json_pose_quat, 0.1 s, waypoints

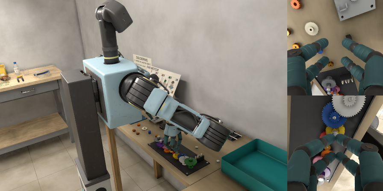R 280 -78 58, 0 0 -100, -90 -43 0, 0, tips 19 -7 131, 19 8 131, -19 8 131, -19 -6 131. L 342 225 91, 0 0 -100, 97 -25 0, 21, tips 19 18 131, 19 -19 131, -19 -19 131, -19 19 131. Base. Camera -249 -930 727, 39 85 -36, 89 -45 -8
{"right": {"position": [0.280, -0.078, 0.058], "rotation": [0.001, 0.844, -0.536, -0.002], "gripper": 0.000, "thumb": [0.019, -0.007, 0.131], "index": [0.019, 0.008, 0.131], "middle": [-0.019, 0.008, 0.131], "ring": [-0.019, -0.006, 0.131]}, "left": {"position": [0.342, 0.225, 0.091], "rotation": [0.002, 0.791, 0.612, 0.000], "gripper": 0.021, "thumb": [0.019, 0.018, 0.131], "index": [0.019, -0.019, 0.131], "middle": [-0.019, -0.019, 0.131], "ring": [-0.019, 0.019, 0.131]}, "base": [0.000, 0.000, 0.000]}

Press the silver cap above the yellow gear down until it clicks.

{"right": {"position": [0.280, -0.078, 0.054], "rotation": [-0.001, 0.845, -0.535, 0.000], "thumb": [0.019, -0.004, 0.131], "index": [0.019, 0.004, 0.129], "middle": [-0.019, 0.003, 0.129], "ring": [-0.019, -0.001, 0.129]}, "left": {"position": [0.342, 0.226, 0.091], "rotation": [-0.003, 0.792, 0.611, 0.002], "thumb": [0.019, 0.019, 0.131]}}
